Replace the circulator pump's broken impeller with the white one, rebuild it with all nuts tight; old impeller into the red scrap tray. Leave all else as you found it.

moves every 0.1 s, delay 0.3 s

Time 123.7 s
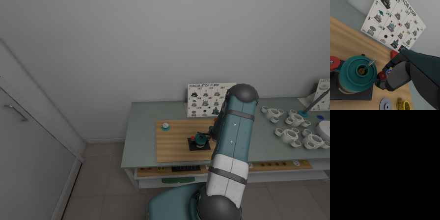C547 R581718388500600499537501593017t517524624i515568626m507544568e566580340

Rt496512497i503487496
Rt496513497i504487496
Rt496514497i505487496m500500501
Rt496515497i505486496
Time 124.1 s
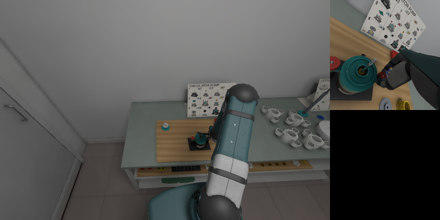C547 R581718388500600500537500593010t516529624i516563626m507544569e566580340

Rt496516497i503486496
Rt498516497i502486496
Rt500516497i500486496
Rt495504500i503498500
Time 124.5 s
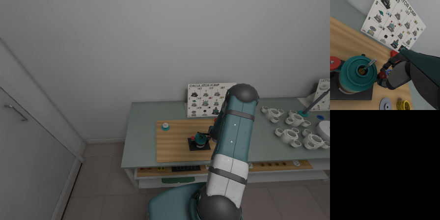C547 R581718388500600499537501593008t511529624i522562626m507544570e566580340

Rt495501500i504501501
Rt494499500i504503501
Rt498498499i502504500
Rt505494500i495507500
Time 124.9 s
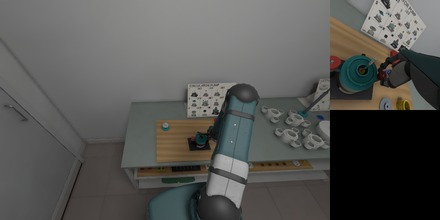C547 R581718388500600499537501593003t504532624i528557625m507544570e566580340

Rt513492500i488508500
Rt517493500i485507500
Rt513498499i489502499
Rt507505499i495494499
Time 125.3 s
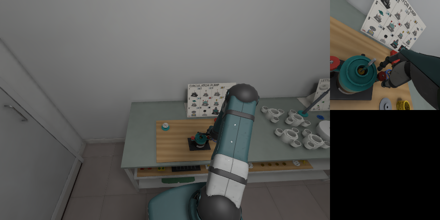C547 R581718388500600499537501593007t500530624i530562626m507544570e566580340

Rt502512498i500487498
Rt500515497i501485497
Rt497512498
Rt496512497i502487496
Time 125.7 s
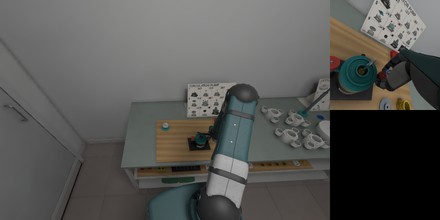C547 R581718388500600499537501593014t517526624i516566625m507544570e566580340

Rt496512497i504487496
Rt496513497i505487496
Rt495514497i505486496
Rt496516497i504486496
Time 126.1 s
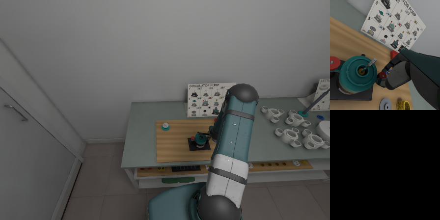C547 R581718388500600500537500593010t516528624i515563626m507544570e566580340

Rt497516497i502486496
Rt500517497i501486496
Rt501516497
Rt496502500i504500500
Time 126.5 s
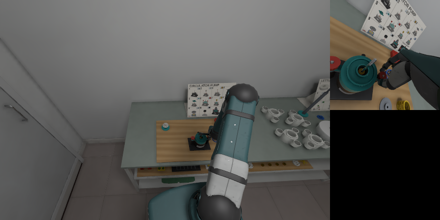C547 R581718388500600499537501593008t509530624i523561626m507544570e566580340

Rt495499500i505503500
Rt496498500i504504500
Rt501495500i498507501
Rt509493500i490508501
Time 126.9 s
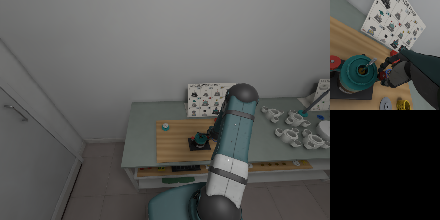C547 R581718388500600499537501593002t503533624i529557625m507544570e566580340

Rt516493500i485507500
Rt515496499i487503499
Rt509502499i492497499
Rt504509498i498490498
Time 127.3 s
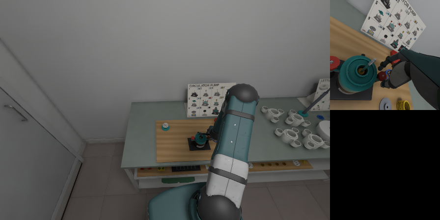C547 R581718388500600499537501593011t503528625i528564626m507544570e566580340

Rt501514498i501486498
Rt498513498i502487497
Rt497512498
Rt496512497i503487496
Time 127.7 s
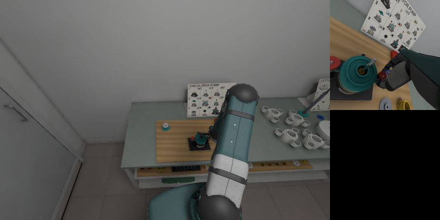C547 R581718388500600499537501593012t517527624i515565625m507544570e566580340

Rt496513497i504487496
Rt496514497i505486496
Rt496515497i505486496
Rt497516497i504486496
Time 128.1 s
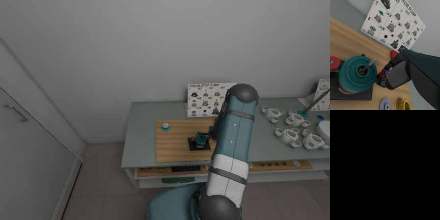C547 R581718388500600500537500593010t515528624i516563626m507544570e566580340

Rt499517497i502486496
Rt500516497i499486496
Rt496503500i503499500
Rt495500500i504502500
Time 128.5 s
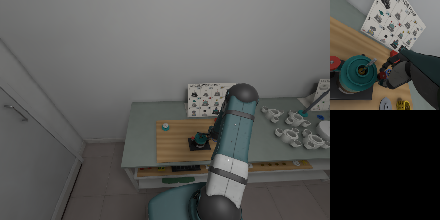C547 R581718388500600499537501593007t508530624i524560625m507544570e566580340

Rt495499500i505503500
Rt499497499i501505500
Rt507494499i494508500
Rt514492500i487508500
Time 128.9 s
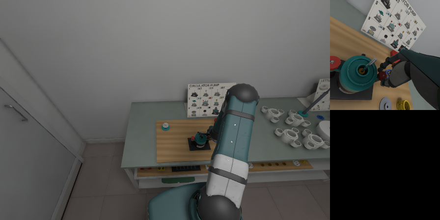C547 R581718388500600499537501593004t502532625i529558625m507544570e566580340

Rt516493500i485506500
Rt511499500i489500500
Rt506507499i496493499
Rt502513498i500486498
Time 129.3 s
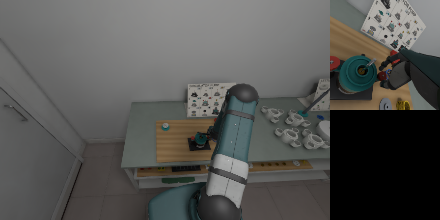C547 R581718388500600499537501593013t506527624i525566625m507544570e566580340

Rt501514497i502486497
Rt497512497i502487497
Ri503487496
Rt496513497i504487496
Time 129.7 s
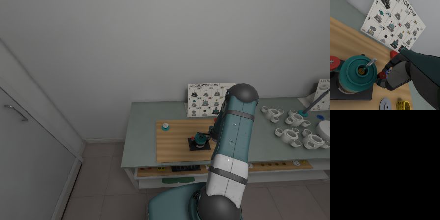C547 R581718388500600499537501593011t517528624i515564625m507544570e566580340

Rt496514497i504487496
Rt496515497i504486496
Rt497516497i504486496
Rt498516497i503486496
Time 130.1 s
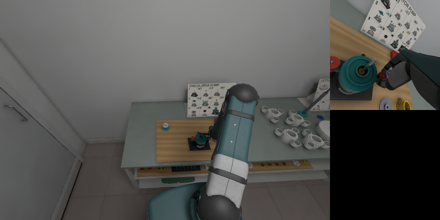C547 R581718388500600500537500593010t514528624i517563626m507544570e566580340

Rt500517497i501486496
Rt502516498
Rt496502500i504501500
Rt495499500i505503501
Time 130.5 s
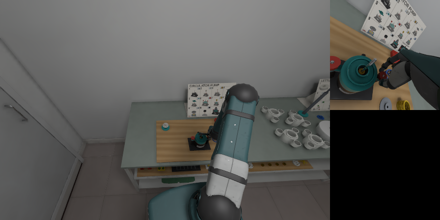C547 R581718388500600499537501593006t506531624i525559625m507544570e566580340

Rt497497500i503505501
Rt503494499i497507500
Rt511492500i489508500
Rt516493500i485507500
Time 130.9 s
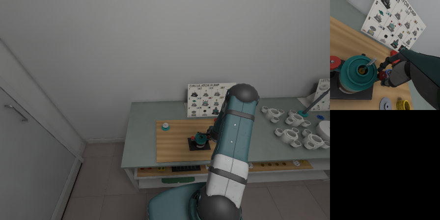C547 R581718388500600499537501593003t501533624i530558625m507544570e566580340

Rt514497500i488503500
Rt508504499i493496499
Rt503511498i499489498
Rt501514497i501485497
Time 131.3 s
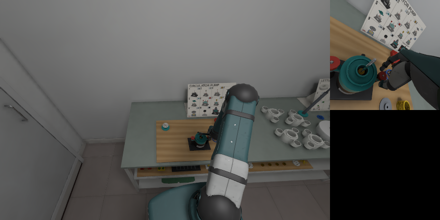C547 R581718388500600499537501593015t509525624i522567626m507544570e566580340

Rt497512497i502487497
Rt497512497
Rt496512497i504487496
Rt496513497i504487496
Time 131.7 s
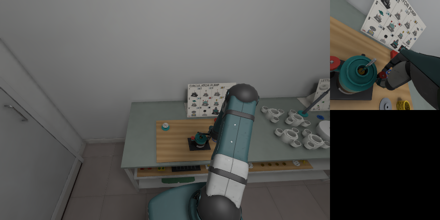C547 R581718388500600499537501593011t517528624i515564625m507544570e566580340

Rt496514497i505486496
Rt496515497i504486496
Rt497516497i503486496
Rt499517498i501486497
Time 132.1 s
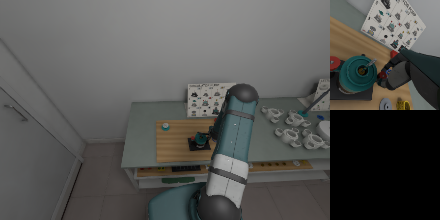C547 R581718388500600500537500593010t514529624i518563626m507544570e566580340

hold
Rt496503500i504499500
Rt495500500i505502500
Rt495499500i505503500
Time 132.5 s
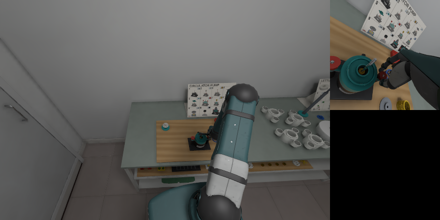C547 R581718388500600499537501593005t506531624i526559625m507544570e566580340

Rt500496500i500506500
Rt508493500i492508500
Rt515492500i486508500
Rt515494499i485505500
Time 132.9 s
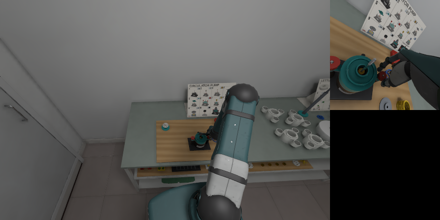C547 R581718388500600499537501593005t500532625i531559626m507544570e566580340

Rt511501499i491499499
Rt505509498i497491498
Rt502514497i501486497
Rt498513497i502486497
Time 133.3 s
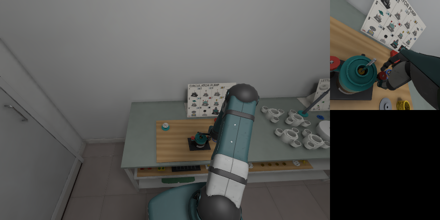C547 R581718388500600499537501593016t512525625i519568626m507544570e566580340

Rt497512497
Rt496512497i503487496
Rt496513497i504487496
Rt496514497i505487496
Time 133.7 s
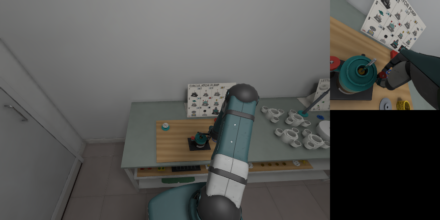C547 R581718388500600499537500593010t517528624i516563625m507544570e566580340

Rt496515497i504486496
Rt497516497i503486496
Rt499516498i502486497
Rt500516498i500486497
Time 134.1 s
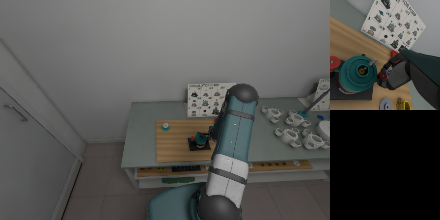C547 R581718388500600499537501593009t511529624i521562625m507544570e566580340

Rt496504500i504498500
Rt495501500i504501500
Rt495499500i505504500
Rt499498499i502505500
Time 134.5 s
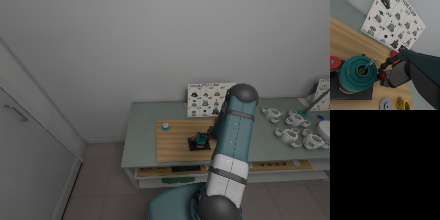C547 R581718388500600499537501593003t504532625i528557626m507544570e566580340

Rt505494500i495507500
Rt513492500i488508500
Rt516493500i484506500
Rt513498499i489502499
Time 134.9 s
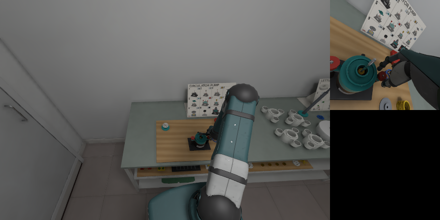C547 R581718388500600499537501593006t500531624i532561626m507544570e566580340

Rt507505499i495494499
Rt502512498i500488498
Rt500515497i501486497
Rt497512497
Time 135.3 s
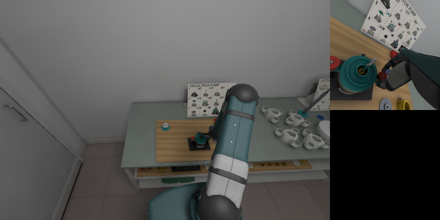C547 R581718388500600499537501593016t516525624i516567625m507544570e566580340

Rt497512497i503487497
Rt496512497
Rt496513497i505487496
Rt496515497i505486496
Rt496516497i504486496
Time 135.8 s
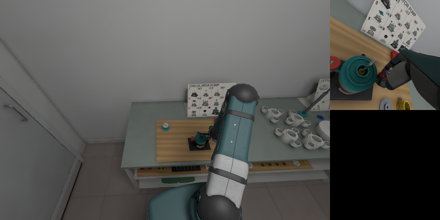C547 R581718388500600499537500593010t516529624i515564625m507544570e566580340

Rt497517497i502486496
Ri501486496
Rt502516497
Rt496502500i504500500
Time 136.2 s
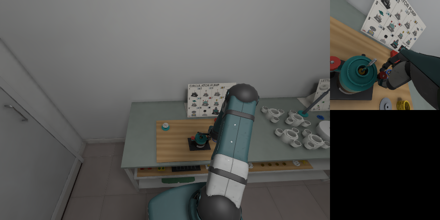C547 R581718388500600499537501593008t509530624i523561625m507544570e566580340

Rt495499500i504504500
Rt496498500i503505501
Rt502495500i498507501
Rt510493500i491508500
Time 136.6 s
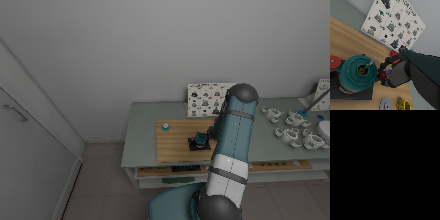C547 R581718388500600499537501593002t503533624i529556625m507544570e566580340

Rt516492500i486507500
Rt515496500i487504500
Rt509502499i492498499
Rt504510498i498490498
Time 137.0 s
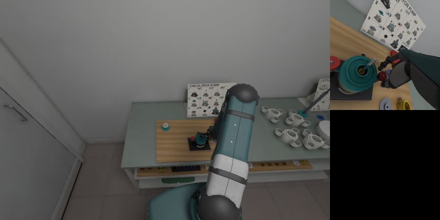C547 R581718388500600499537501593010t503529624i528564626m507544570e566580340

Rt501514497i501485497
Rt498513497i502486497
Rt497512498
Rt496512497i503487496
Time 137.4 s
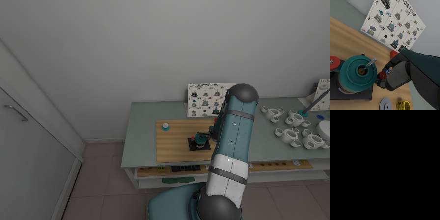C547 R581718388500600499537501593012t517527624i516565625m507544570e566580340

Rt496513497i504487496
Rt496514497i505487496
Rt496515497i504486496
Rt497516497i503486496
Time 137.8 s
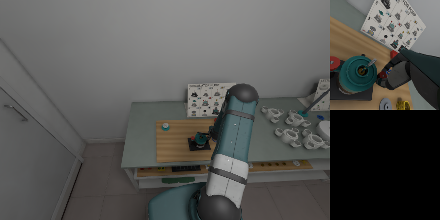C547 R581718388500600500537500593010t515528624i516563626m507544570e566580340

Rt498516497i501486496
Rt500516498i500486497
Rt496503500i504499500
Rt495501500i505502500
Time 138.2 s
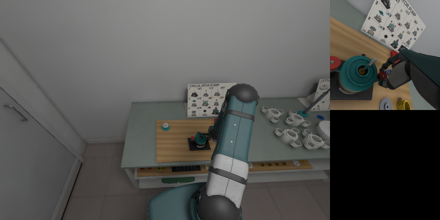C547 R581718388500600499537501593007t508530624i524560625m507544570e566580340

Rt495499500i504504500
Rt499497499i500505500
Rt507493499i494508500
Rt514492500i487508500
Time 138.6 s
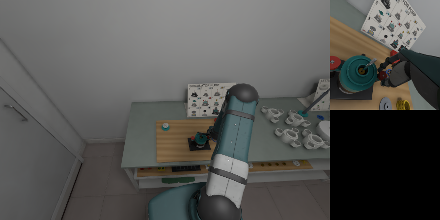C547 R581718388500600499537501593004t502532625i530557625m507544570e566580340

Rt516493500i485506500
Rt512499500i490500500
Rt506507499i496493499
Rt502514498i501486498
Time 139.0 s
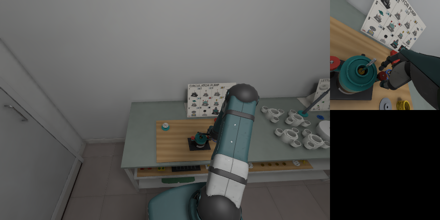C547 R581718388500600499537501593013t506527624i525566625m507544570e566580340

Rt500514497i501486497
Rt497512497i502487497
Rt496512497
Rt496513497i504487496
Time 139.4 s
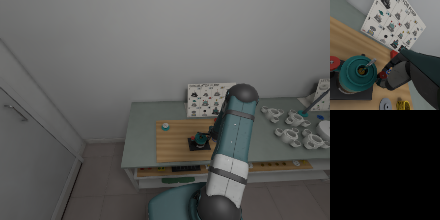C547 R581718388500600499537501593011t517528624i516564625m507544570e566580340

Rt496514497i505487496
Rt496515497i505486496
Rt496516497i503486496
Rt498516497i502486496
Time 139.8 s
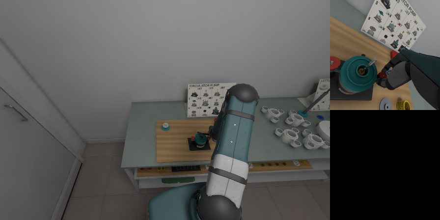C547 R581718388500600500537500593010t515529624i517563626m507544570e566580340

Rt499516497i500486496
hold
Rt495502500i504501500
Rt494499500i505503500
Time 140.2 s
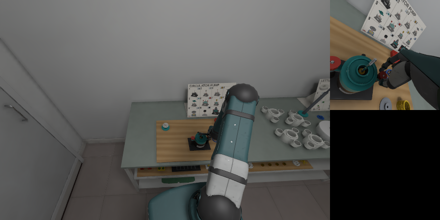C547 R581718388500600499537501593006t507531624i525560625m507544570e566580340

Rt497498500i504505500
Rt503495500i497507501
Rt512492500i490508501
Rt516493500i485507500
